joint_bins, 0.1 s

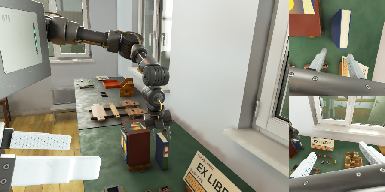R joints -25 49 57 137 -61 4 -115, 409 -427 469, 84 46 -30, 53 -81 24, 110. L joints 81 12 -111 79 -69 -18 73, 580 154 175, 21 15 -97, 97 7 22, 52. Torso joints 862. Camera 494 -650 611, 1 96 -29, 100 -1 2

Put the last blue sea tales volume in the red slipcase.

128 128 128 128 128 128 128 255 127 132 132 117 129 143 121 121 128
